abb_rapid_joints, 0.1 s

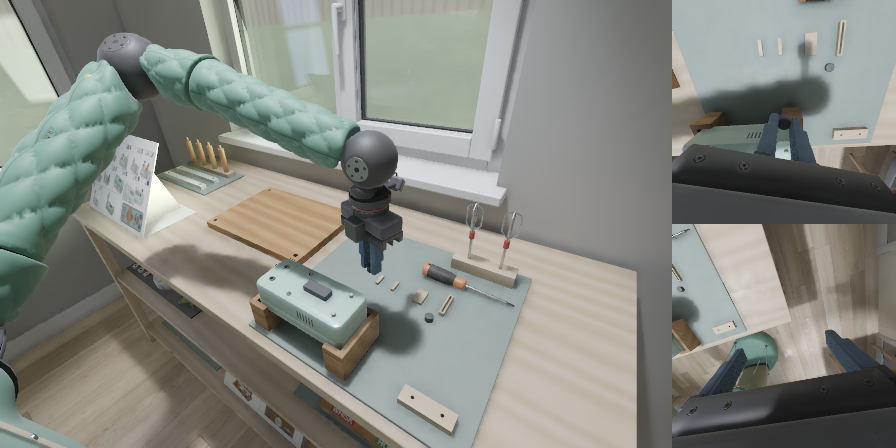R joints -3 118 22 115 -57 93 -148, 564 -478 317, 0 0 -100, 0 -100 0, 110. L joints 124 23 -112 112 117 -73 67, 640 -44 153, 0 0 -100, -20 -98 0, 17. Torso joints 451. Base. Camera 263 -335 553, 60 59 -54, 67 -74 -7
T_ROB_R: MoveAbsJ [-2.9,117.8,21.7,115.3,-57.4,92.9,-147.7], vmax, fine, tool0;
T_ROB_R: g_MoveTo 110.0;
T_ROB_L: MoveAbsJ [124.1,23.4,-112.2,111.9,116.6,-72.7,66.9], vmax, fine, tool0;
T_ROB_L: g_MoveTo 16.7;
Set_torso [451.4];
Set_base [0.0,0.0,0.0];

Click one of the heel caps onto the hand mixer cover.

T_ROB_R: MoveAbsJ [-2.9,117.9,21.7,115.3,-57.4,92.9,-147.7], vmax, fine, tool0;
T_ROB_L: MoveAbsJ [127.8,23.1,-112.3,116.0,119.8,-71.5,81.1], vmax, fine, tool0;
T_ROB_L: g_MoveTo 0.0;
